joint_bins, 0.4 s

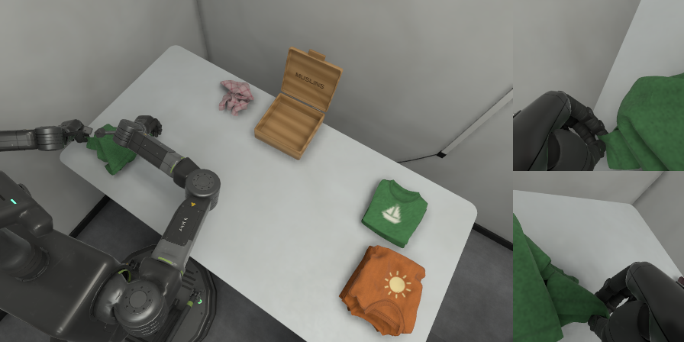R joints 82 -2 -85 78 40 -72 61, 538 157 49, 0 0 -100, 93 38 0, 0, tips 16 44 122, 21 58 125, 4 56 124, -12 53 122, -28 55 109. L joints 99 75 -110 128 40 -79 101, 434 365 50, -1 0 -100, -79 -61 0, 0, tips 13 -49 120, 22 -59 125, 4 -54 123, -13 -53 122, -28 -55 110. Torso joints 188. Base. Camera 146 -455 1072, 37 17 -91, 39 -92 -1

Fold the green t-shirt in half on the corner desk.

137 142 136 146 138 118 125 0 128 128 128 128 128 128 128 128 128 128 128 128 128 128 128 139 135 138 131 142 127 105 0 128 127 128 128 128 128 128 128 128 128 129 128 128 128 128 128 128 128 128
